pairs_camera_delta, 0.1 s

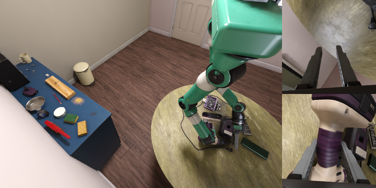R 500 247 960, 48 -4 87, 87 -9 -48, 48. L 595 324 816, -1 100 8, 60 -6 80, 30. Base. Camera 1017, -2 -62 -78

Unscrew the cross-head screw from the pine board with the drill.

R: position x=+0 y=-2 z=-2 rotation rx=+0.1 ry=+0.0 rz=-0.1 grip=-10 | L: position x=+12 y=-21 z=-10 | base forward=+0 left=+0 turn_left=+0.0
